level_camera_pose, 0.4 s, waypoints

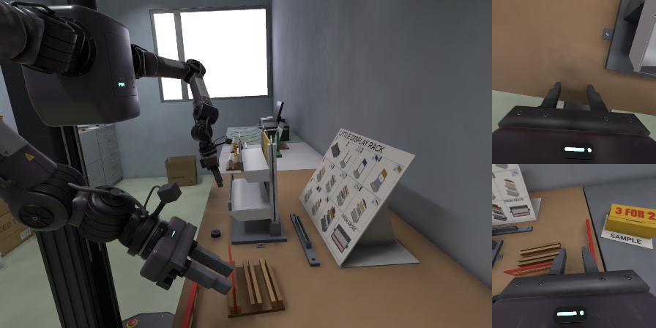R -49 292 377, 82 58 0, 0 1 -100, 30. L -122 353 1037, 26 97 3, 12 0 -99, 50. Base. Camera 416, -1 26 96, 100 5 0
R488573344582558500500501400030 L470588509526597503512500401050 B500500500

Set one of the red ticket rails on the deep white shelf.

R483586331582557498498500400030 L470588509526597503513500401050
